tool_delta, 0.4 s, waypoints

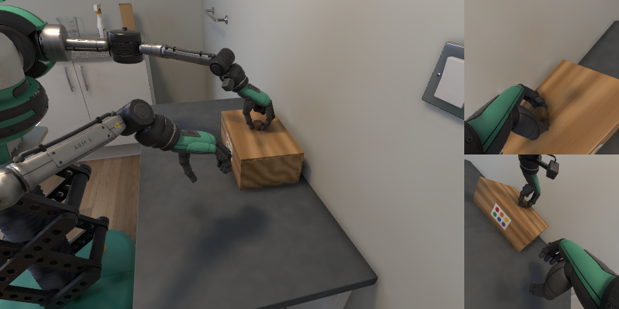R -54 394 508, 20 98 4, 86 -20 46, 56, tips 15 11 125, 21 83 126, 4 83 126, -12 82 122, -28 86 109. L 87 406 758, 3 100 3, -100 3 3, 19, tips 14 -31 124, 24 -63 125, 6 -65 125, -10 -43 56, -22 -42 51. Base. Camera 1312, 1 56 83, 100 -2 0

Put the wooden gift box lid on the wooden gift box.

R500500500500500500531t500485500i500515500m500516500r500517500l501512496 L500500495500500500527t500517500i500484500m500485500r500503505l500501504 B500500500
